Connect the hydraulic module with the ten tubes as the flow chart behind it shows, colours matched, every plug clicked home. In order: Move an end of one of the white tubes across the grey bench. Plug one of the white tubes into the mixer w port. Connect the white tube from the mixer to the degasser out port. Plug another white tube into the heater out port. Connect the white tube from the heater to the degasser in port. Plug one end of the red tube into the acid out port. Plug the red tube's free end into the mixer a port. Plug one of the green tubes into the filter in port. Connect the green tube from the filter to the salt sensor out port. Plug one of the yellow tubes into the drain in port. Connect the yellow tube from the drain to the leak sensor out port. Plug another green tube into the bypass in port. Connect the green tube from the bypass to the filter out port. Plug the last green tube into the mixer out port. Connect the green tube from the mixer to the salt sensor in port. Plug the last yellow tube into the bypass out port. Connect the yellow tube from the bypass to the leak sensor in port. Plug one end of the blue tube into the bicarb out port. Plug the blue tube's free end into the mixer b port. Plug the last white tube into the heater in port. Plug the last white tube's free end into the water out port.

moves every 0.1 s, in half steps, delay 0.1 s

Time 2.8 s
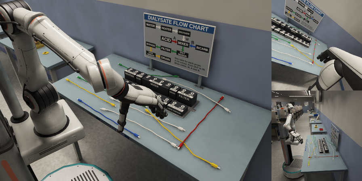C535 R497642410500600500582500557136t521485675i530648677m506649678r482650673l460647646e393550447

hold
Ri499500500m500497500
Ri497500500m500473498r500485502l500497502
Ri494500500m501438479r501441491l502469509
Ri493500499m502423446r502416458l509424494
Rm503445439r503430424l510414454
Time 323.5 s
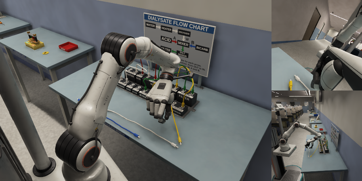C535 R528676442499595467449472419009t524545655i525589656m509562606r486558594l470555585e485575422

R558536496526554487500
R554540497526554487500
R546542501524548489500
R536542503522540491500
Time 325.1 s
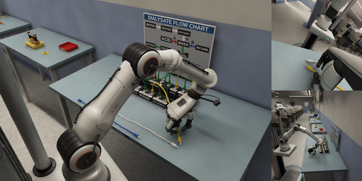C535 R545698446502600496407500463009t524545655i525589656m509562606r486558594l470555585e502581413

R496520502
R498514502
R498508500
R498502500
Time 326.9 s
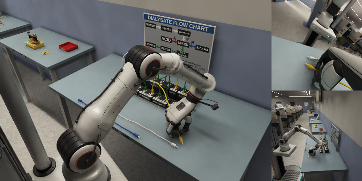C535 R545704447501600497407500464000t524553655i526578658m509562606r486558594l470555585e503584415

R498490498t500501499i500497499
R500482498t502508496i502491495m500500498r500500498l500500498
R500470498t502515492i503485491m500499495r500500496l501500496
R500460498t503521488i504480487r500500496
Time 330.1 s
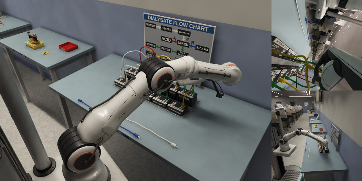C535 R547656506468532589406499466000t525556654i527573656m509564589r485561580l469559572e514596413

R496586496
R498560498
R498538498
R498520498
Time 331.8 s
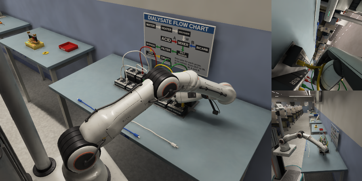C535 R546678506468532589406499467000t525556654i527573656m509564589r485561580l469559572e518606416

R490510510504500508500
R492508506
R496504500
R498502498
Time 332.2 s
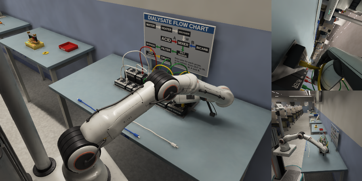C535 R545680509467529590406495467000t525556654i527573656m509564589r485561580l469559572e519609417

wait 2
R498498500
hold
R500504496498500500500
R502508492496500498500
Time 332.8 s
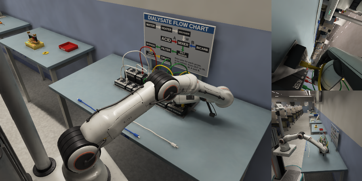C535 R545681509467529590406495467000t525556654i527573656m509564589r485561580l469559572e519610417

R504510490
R504510492498500498500
R502514494498500498500
R500520496t502518491i503484490
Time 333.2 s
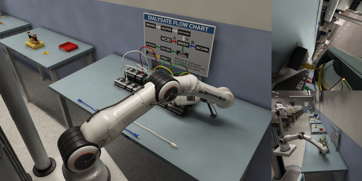C535 R546683507467531589406495467000t525556654i527573656m509564589r485561580l469559572e519610417

R498524498
R496524500
R492522500t502517491
hold
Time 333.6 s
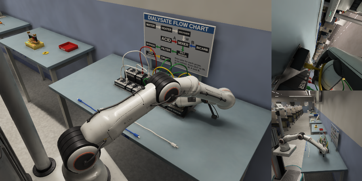C535 R547684507467532589406496467000t525557654i528573655m509564589r485561580l469559572e520612417

hold
R490518504
R490516504
R490506504
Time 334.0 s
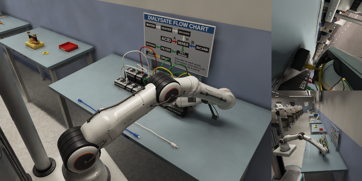C535 R547685506468532589406496467000t525557653i528573655m509564589r485561580l469559572e520612417

R490498504
R490498504t502517492i502485491
R494500502i502484491
R496502500
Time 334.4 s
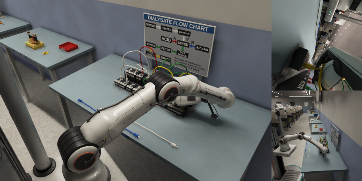C535 R546684507467533589406496467000t525557654i528573655m509564589r485561580l469559572e519611417

hold
hold
R496504498500500504500
R496504498500500506500
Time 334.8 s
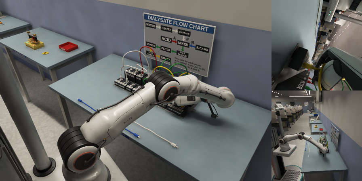C535 R546683507467532589406495467000t525557654i528573656m509564589r485561580l469559572e519610417

R496510498500500504500
R496518500
R496522500
R494526500
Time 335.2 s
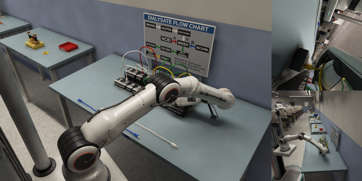C535 R546684507466532589406493467000t525557654i528573656m509564589r485561580l469559572e520612417

R492524500
R492522500
hold
hold
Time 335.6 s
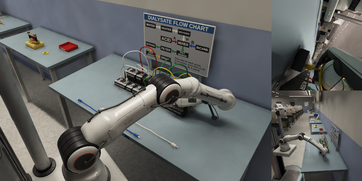C535 R547685506467532589406493467000t525557653i528573655m509564589r485561580l469559572e521613417

R492522504
R496524502
R498526502
R496526502
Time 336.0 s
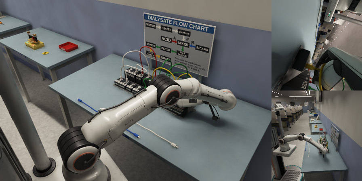C535 R548686506466533588406493467000t525557654i528573656m509564589r485561580l469559572e521614417

R496514502
R494516500t502518491
R494518502
R492522502
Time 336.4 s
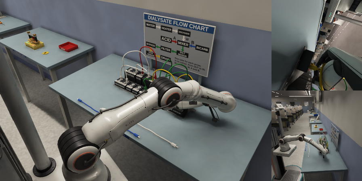C535 R548689506466532588406493467000t525556654i528573656m509564589r485561580l469559572e522617417

R492522502
R490524502
R490530502
R492526502i503484490
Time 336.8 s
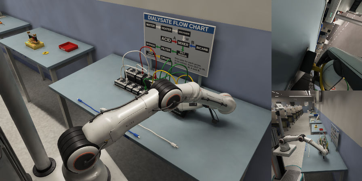C535 R548691506466532588406492466000t525556654i527573656m509564589r485561580l469559572e522619417

R496528498
R494530500
hold
hold
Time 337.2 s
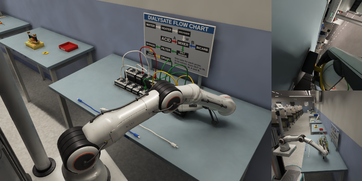C535 R548692506466531589406491467000t525557654i527573656m509564589r485561580l469559572e523621418

hold
R492526500
R492530500
R492532500
R492536500
R492540500
hold
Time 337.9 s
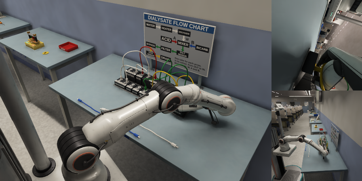C535 R548692506466531589406491467000t525557654i527573656m509564589r485561580l469559572e523621418

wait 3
R490542500
R490546500
R490548500
R490552500
hold
hold
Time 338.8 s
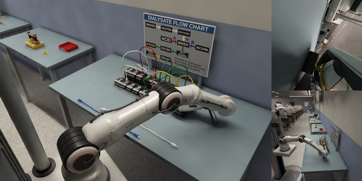C535 R548692506466530589406491467000t525557654i527574656m509564589r485561580l469559572e523622418

R490534500
R490516500
R492496500
R492478500
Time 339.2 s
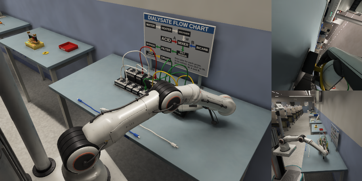C535 R548692506466532589406491467000t525557654i527573656m509564589r485561580l469559572e523621418

R494464500
R496458500
R492468500
R486480502t502516492i503485491
